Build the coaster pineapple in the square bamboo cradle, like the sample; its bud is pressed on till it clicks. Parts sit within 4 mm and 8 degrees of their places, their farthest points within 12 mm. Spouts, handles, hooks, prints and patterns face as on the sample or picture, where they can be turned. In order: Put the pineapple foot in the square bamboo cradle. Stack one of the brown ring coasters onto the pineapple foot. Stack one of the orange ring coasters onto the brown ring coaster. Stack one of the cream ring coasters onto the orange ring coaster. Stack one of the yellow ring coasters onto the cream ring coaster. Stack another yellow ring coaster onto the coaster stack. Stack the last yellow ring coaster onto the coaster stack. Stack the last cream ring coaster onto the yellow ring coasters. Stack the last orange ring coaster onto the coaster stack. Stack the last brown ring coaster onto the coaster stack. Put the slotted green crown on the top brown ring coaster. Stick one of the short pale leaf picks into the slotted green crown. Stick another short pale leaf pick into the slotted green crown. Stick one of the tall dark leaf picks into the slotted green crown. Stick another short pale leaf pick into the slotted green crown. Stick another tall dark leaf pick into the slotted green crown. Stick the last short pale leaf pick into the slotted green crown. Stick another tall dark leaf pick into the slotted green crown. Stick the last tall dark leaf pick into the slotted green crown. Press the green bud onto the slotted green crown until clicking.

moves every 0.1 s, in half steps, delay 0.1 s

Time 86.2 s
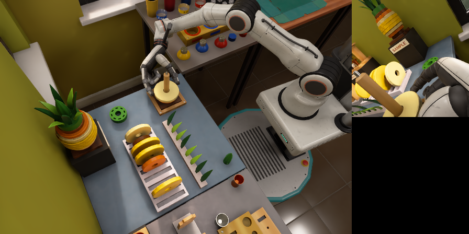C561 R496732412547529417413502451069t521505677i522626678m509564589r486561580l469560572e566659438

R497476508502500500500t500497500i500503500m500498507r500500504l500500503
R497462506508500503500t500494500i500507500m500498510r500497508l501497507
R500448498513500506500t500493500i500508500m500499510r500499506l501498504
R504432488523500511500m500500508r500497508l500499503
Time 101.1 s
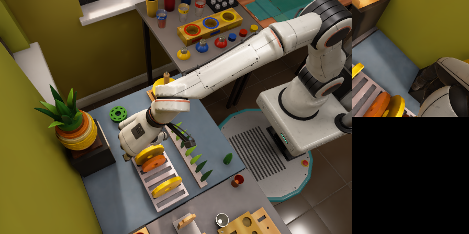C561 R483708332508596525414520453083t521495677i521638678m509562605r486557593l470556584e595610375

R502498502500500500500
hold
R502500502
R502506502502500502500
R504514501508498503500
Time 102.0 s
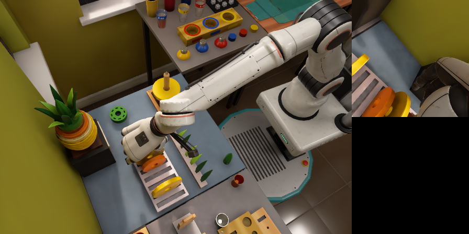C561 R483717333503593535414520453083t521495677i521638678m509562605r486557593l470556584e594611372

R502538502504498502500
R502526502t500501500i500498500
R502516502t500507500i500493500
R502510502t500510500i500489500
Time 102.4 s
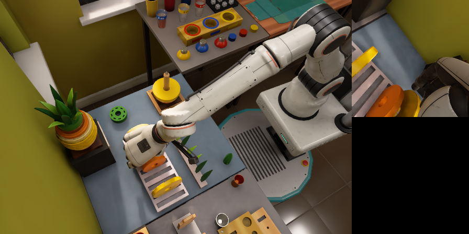C561 R483723333502593537414520453081t521496677i521636678m509562605r486557593l470556584e593612371

Rt500506500i500496500
Rt501507501i501493501m500500498r500501499l501500499
Rt501521501i501479501m500500496r500501496l501501497
Rt501535499i502465499m500499495r500500496l501501496
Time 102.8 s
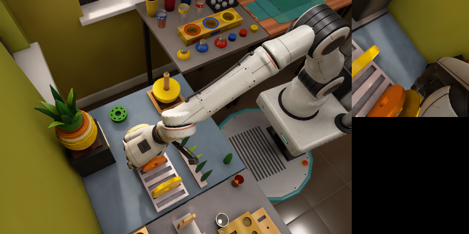C561 R483724333501593537414520453072t521503677i521630679m509562604r486557593l470556584e592613370

Rt501535499i502465499m500500495r500500496l501501496
Rt502537498i503463498m500500495r500500496l501501497
Rm500500496r500501496l500501497
Rm500500496r500501496l500501497
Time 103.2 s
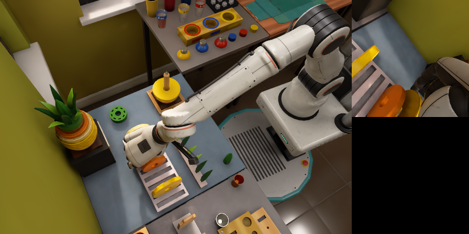C561 R483724333501593537414520453070t521504677i521628679m509561597r486557587l470557578e592613371

R502498502m500500496r500501496l500501497
R502488502m500500496r500501496l500501497
R500472502m500501496r500501497l500501497
R496450503496500499500
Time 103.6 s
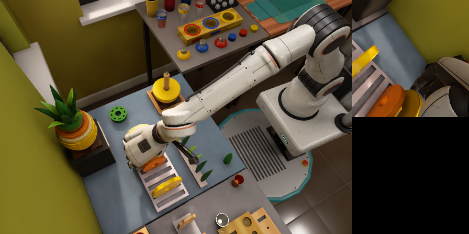C561 R483723333501593537414520453069t521504677i522628679m509561592r486559582l469559574e593612371

R489434509492502497500m500502498r499502498l500500498
R481418526483504494500
R478416544473506489500
R486430565468506486500
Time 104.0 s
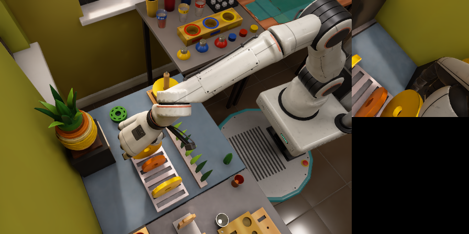C561 R480706337506596526414518453071t521504677i522628679m509564589r485560580l469559572e595610377

R498444576466506486500
R509456586464506485500
R515468589466506486500
R520476595466506485500
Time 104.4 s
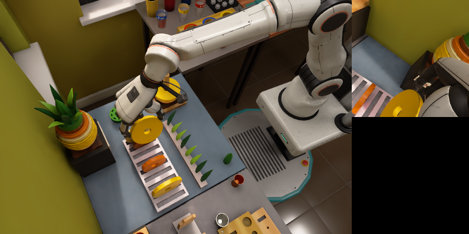C561 R481698351516599503414515452071t521504677i522628679m509564589r485560580l469559572e597607385

R524482596466506484500
R528488598466506484500
R530492599466506484500
R532494599466504484500
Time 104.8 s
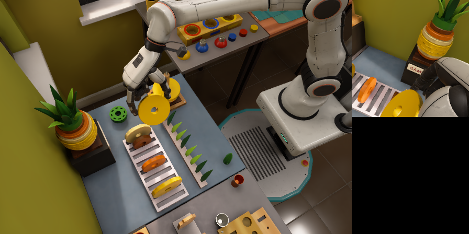C561 R488694372526593474413511452071t521504677i522628679m509564589r485560580l469559572e597607398

R532496599464504483500
R528498592464504483500
R525498586466502484500
R522500583466500482500
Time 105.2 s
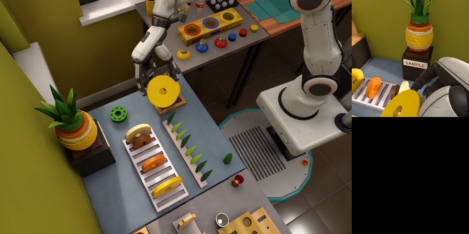C561 R494692388533582452413507452071t521504677i522628679m509564589r485560580l469559572e594609406

R518500577466500482500
R513504568466502482500t503537498r500501499
R510504562464502483500
R505504553464500483500
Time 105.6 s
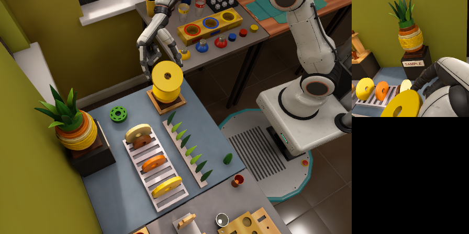C561 R497691403540563433412505452071t521504677i522628679m509564589r486561579l469559572e586618419

R500504544466500484500
R496506532468500484500
R493506521472500486500
R493504511479500491500
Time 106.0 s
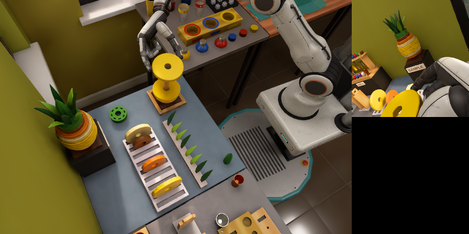C561 R496691412545540420413502452071t522504677i522628679m509564589r486561579l469559572e578630429

R495502505487500494500
hold
hold
hold
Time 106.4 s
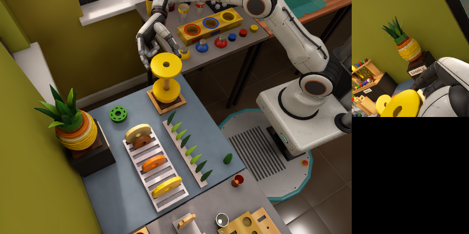C561 R495691413547531417413501451071t522504677i522628679m509564589r486561579l469559572e575637432

hold
hold
R502508498498500500500
R502520498
R504530497
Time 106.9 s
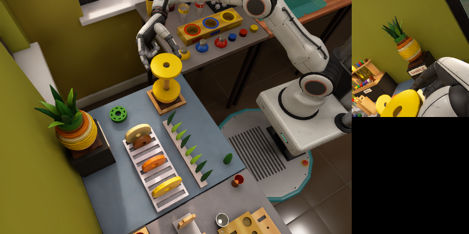C561 R495693413547530417413501451071t522504677i522628679m509564589r486561579l469559572e574638433

R504532497500500498500
R504532497
R502528498
R502526500
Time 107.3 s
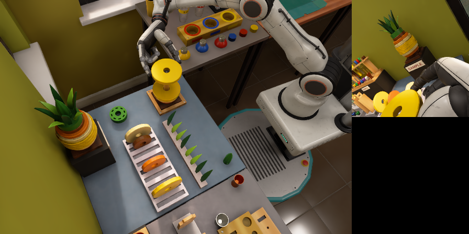C561 R496700412547530417413502451071t522504677i522628679m509564589r486561579l469559572e573640433

R502528500
R502540498
R502552498
R502564498
